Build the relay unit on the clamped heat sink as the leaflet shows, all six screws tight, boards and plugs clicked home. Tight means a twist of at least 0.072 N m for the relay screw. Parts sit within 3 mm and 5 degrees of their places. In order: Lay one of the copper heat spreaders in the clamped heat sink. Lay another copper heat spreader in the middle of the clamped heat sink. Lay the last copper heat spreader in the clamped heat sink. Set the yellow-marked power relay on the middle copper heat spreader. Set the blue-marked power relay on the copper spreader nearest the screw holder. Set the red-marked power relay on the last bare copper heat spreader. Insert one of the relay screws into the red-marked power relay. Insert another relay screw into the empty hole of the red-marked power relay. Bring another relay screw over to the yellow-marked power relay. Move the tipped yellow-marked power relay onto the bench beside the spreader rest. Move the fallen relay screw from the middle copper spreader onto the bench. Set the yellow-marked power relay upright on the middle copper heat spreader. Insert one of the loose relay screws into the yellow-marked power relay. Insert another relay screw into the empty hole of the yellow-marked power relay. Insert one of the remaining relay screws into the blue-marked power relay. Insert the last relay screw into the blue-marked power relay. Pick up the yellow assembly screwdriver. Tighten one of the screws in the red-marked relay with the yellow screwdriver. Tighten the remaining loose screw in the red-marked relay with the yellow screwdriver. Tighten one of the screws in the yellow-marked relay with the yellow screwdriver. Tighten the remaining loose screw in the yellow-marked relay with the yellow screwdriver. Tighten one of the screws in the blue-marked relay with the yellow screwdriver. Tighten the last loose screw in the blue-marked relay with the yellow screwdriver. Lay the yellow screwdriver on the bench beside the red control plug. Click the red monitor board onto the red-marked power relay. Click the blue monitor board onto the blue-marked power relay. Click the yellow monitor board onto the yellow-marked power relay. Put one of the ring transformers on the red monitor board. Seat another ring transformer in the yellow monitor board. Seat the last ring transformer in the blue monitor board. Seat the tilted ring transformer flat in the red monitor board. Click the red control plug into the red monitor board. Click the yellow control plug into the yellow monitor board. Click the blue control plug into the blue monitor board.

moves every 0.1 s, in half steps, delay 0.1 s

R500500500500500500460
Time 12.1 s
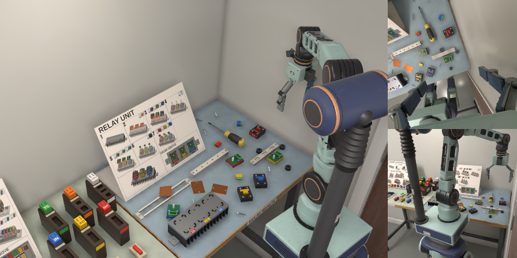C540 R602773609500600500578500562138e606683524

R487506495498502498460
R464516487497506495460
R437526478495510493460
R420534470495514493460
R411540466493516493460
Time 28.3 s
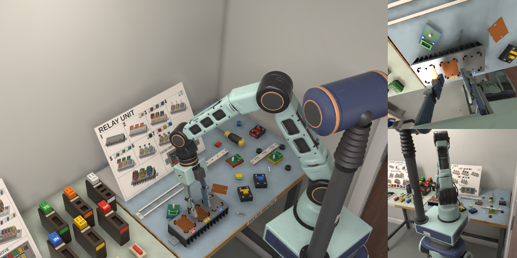C540 R517821525524594477570500572053e563697523

R535484580500468500500
R539490591500464500500
R539492593500464498500
R539498593500464498500
R539508593500464498500
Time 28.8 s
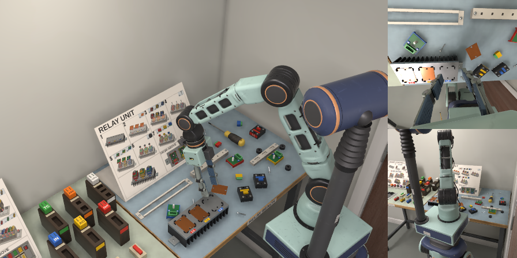C540 R526817546529594484547500588056e567696528

R536530578500468498500
R529550559500474500500
R520556534502484500500
R512546512
R504526501
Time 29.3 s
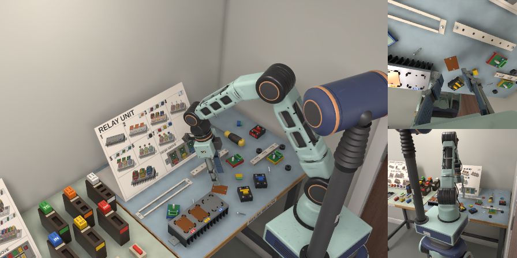C540 R534825565533594491523501597056e565700536

hold
R500500500
hold
hold
R504516499
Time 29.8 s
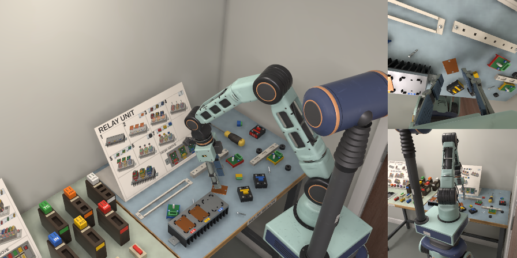C540 R535829565533594492523500597056e563701537

R507534497
R509540498498502498500
R509536498
R506528499500500500500
R504522499
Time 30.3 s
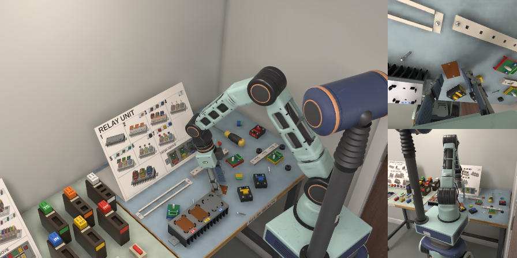C540 R537837564534594491524500597056e560704539

hold
R502506498
hold
hold
R502504498500500500490
R502504498500500500490
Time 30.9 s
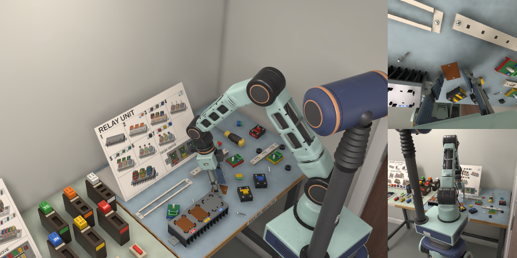C540 R537838564533594492523500597056e559705539

R502504500500500498490
R502504500500500498493
hold
hold
R502504502500500500500
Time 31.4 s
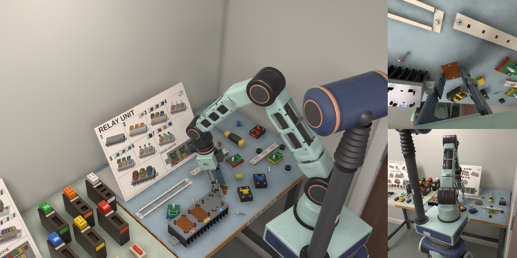C540 R537838564534594492523500597043e559705539

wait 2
R502478500
R500450498500502500500
R495422485500510500500
R488412467500520500500
R481428439498534500500
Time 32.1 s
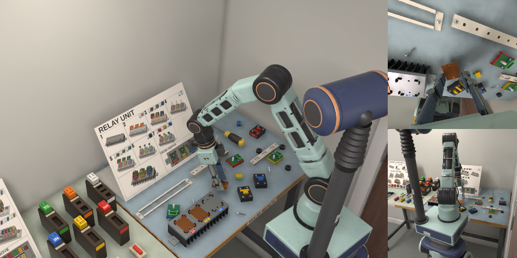C540 R536829563533594491526500596043e564700536

R476452414498546498500
R470480403498552498500
R470498404498552500500
R477516430498540502500
R488524457498526500500
